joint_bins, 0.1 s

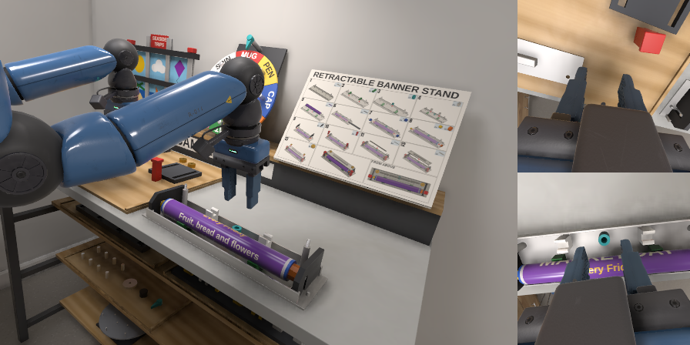R joints 11 18 97 2 -104 -14, 569 -305 1019, 20 -1 -98, 6 -100 2, 42. L joints -17 26 86 -2 -107 25, 578 70 1019, 10 0 -100, 15 -99 1, 42. Torso joints 805. Base. Camera 110 -604 1258, 82 48 -32, 54 -83 15

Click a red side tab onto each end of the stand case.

118 131 124 126 127 134 114 138 129 127 129 126 122 113 128 128 128 128
